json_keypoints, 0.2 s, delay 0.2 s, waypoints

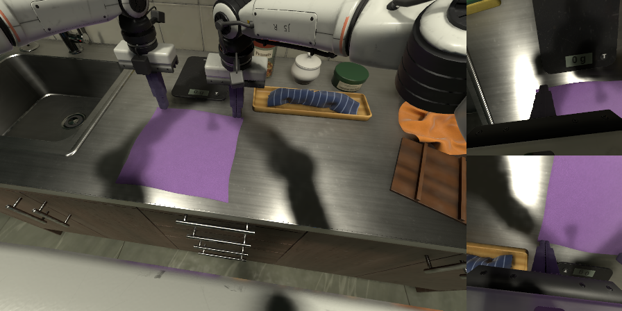R 574 59 931, 14 -1 -99, 1 100 0, 0. L 583 274 928, 0 0 -100, -1 -100 0, 0. Base. Head 8 55. Camera 141 10 1341, 57 8 -82, 14 -99 0
{"right": {"points": [557.4, 59.4, 1049.4, 574.3, 48.6, 930.6, 574.5, 68.8, 930.5]}, "left": {"points": [582.9, 274.3, 1048.4, 582.6, 264.4, 928.4, 582.7, 284.4, 928.4]}, "base": [0.0, 0.0, 0.000], "head": [0.137, 0.959]}

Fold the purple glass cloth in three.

{"right": {"points": [559.1, 65.8, 1049.3, 574.5, 36.1, 930.5, 574.6, 93.8, 930.1]}, "left": {"points": [583.6, 273.1, 1047.8, 583.5, 243.5, 927.7, 583.9, 303.5, 927.9]}, "head": [0.135, 0.959]}
